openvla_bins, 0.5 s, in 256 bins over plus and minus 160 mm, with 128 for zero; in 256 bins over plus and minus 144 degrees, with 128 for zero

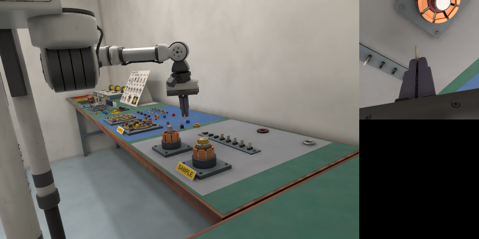R 21 -23 907, 11 95 30, -98 4 22, 1. Base. Camera 305, -8 -97 -23

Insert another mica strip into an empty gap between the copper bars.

84 148 121 124 114 125 0 128 128 128
